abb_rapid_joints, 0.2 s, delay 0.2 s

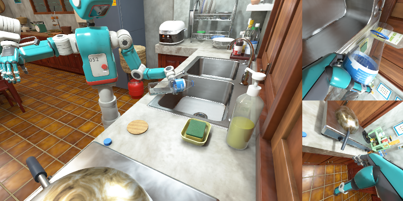R joints 80 65 -42 111 -107 97 -144, 353 -233 281, 0 0 -100, 100 0 0, 63, tips 10 -8 81, 14 69 82, 3 70 83, -8 70 80, -19 69 68. L joints -9 15 54 97 91 -65 102, 293 361 114, 87 -24 44, -45 0 89, 59, tips 10 6 82, 14 -63 83, 3 -63 83, -8 -64 81, -18 -62 71. Torso joints 435. Camera 943 53 470, -82 22 -52, 27 96 -4
T_ROB_R: MoveAbsJ [79.8,65.4,-42.1,110.9,-107.4,96.9,-143.9], vmax, fine, tool0;
T_ROB_R: g_MoveTo 63.4;
T_ROB_R: Set_thumb [9.8,-7.6,81.3];
T_ROB_R: Set_index [13.9,69.4,82.1];
T_ROB_R: Set_middle [2.6,69.8,82.7];
T_ROB_R: Set_ring [-8.3,70.1,80.3];
T_ROB_R: Set_little [-18.6,68.6,67.6];
T_ROB_L: MoveAbsJ [-8.7,14.6,54.3,97.2,90.5,-64.6,102.3], vmax, fine, tool0;
T_ROB_L: g_MoveTo 58.9;
T_ROB_L: Set_thumb [10.1,6.0,81.7];
T_ROB_L: Set_index [13.9,-63.0,82.8];
T_ROB_L: Set_middle [2.5,-62.7,83.4];
T_ROB_L: Set_ring [-8.5,-63.8,80.5];
T_ROB_L: Set_little [-18.5,-61.7,71.1];
Set_torso [435.1];

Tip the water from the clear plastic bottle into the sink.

T_ROB_R: MoveAbsJ [79.8,65.4,-42.0,110.9,-107.4,96.9,-143.9], vmax, fine, tool0;
T_ROB_L: MoveAbsJ [-8.2,15.2,54.7,96.3,94.2,-66.5,118.1], vmax, fine, tool0;
T_ROB_L: g_MoveTo 43.4;
T_ROB_L: Set_thumb [11.1,-26.0,81.7];
T_ROB_L: Set_index [12.9,-47.0,82.8];
T_ROB_L: Set_middle [2.5,-54.7,82.4];
T_ROB_L: Set_ring [-8.5,-60.8,80.5];
T_ROB_L: Set_little [-18.5,-59.7,72.1];
